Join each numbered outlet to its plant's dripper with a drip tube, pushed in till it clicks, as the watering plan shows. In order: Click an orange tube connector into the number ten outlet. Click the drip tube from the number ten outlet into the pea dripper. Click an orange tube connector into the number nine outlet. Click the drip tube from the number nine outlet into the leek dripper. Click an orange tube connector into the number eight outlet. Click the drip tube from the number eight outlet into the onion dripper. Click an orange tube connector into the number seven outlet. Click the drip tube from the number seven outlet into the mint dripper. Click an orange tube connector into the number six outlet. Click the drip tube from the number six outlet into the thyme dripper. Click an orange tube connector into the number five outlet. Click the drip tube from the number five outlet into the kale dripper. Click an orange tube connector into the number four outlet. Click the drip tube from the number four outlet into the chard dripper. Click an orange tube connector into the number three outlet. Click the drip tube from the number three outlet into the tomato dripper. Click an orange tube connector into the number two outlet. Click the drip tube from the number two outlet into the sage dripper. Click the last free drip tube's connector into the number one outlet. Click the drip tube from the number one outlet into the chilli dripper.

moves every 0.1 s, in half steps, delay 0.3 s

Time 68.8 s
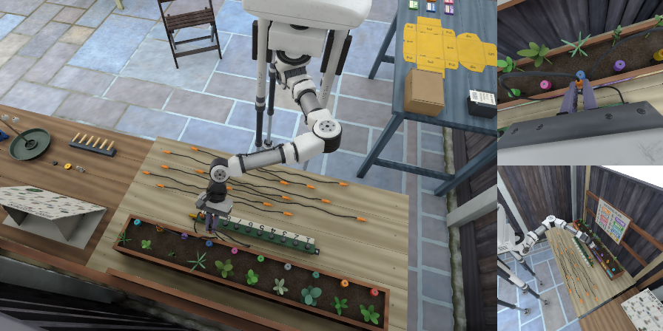C560 R459740323481577440405501532011e555687386

hold
hold
hold
R501502502
R501506502498500501500
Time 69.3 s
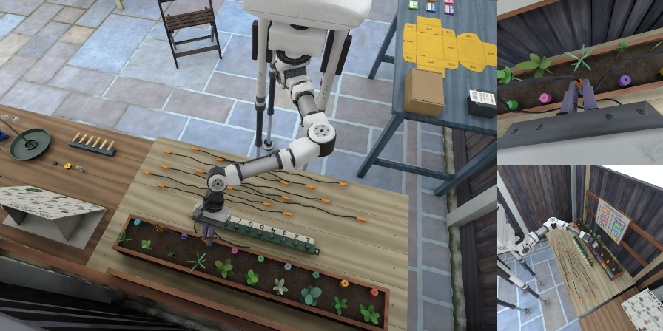C560 R457741317480575438405499530011e552690385

R501508502497500500500
R501508502497500500500
R502508503
R502508503497500500500
R501510502
R500512500
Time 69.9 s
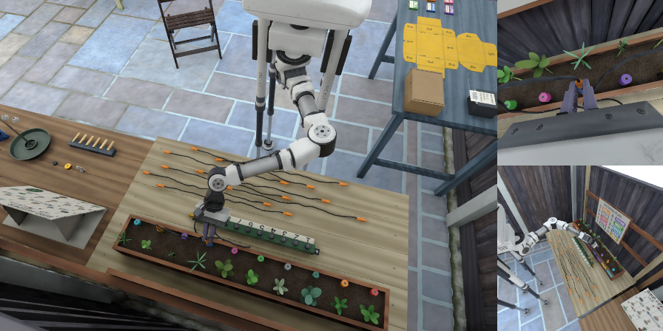C560 R457742317480575436405500530011e553691385

R500512500e500500500
R500512500e497496500
R498510501e500502500
R500514503503500500500
R500518500504500499500
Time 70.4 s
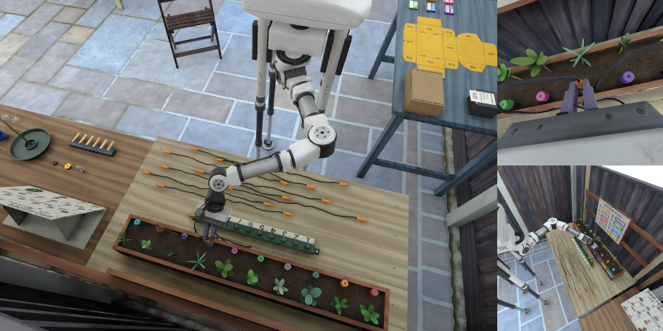C560 R457745317480574436405500530011e553692385

R500522500
R502524499
R502526499506500498500
R503530500
R503534500
